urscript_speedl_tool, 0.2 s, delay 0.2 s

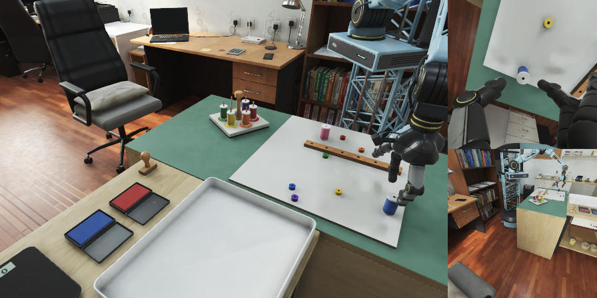R 444 504 569, 0 100 1, 19 -1 98, 63, tips 0 -44 176, 30 124 157, 0 42 178, -30 124 157. Base. Camera 1390, -1 56 83, 100 2 0

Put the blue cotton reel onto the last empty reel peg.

speedl(in_tool([0.000, 0.000, 0.000, 0.00, 0.00, 0.00]), a=5)
rq_move(149)
set_thumb([0.000, 0.000, 0.000])
set_index([0.000, 0.000, 0.000])
set_middle([0.000, 0.000, 0.000])
set_ring([0.000, 0.000, 0.000])
set_base([0.000, 0.000, 0.00])
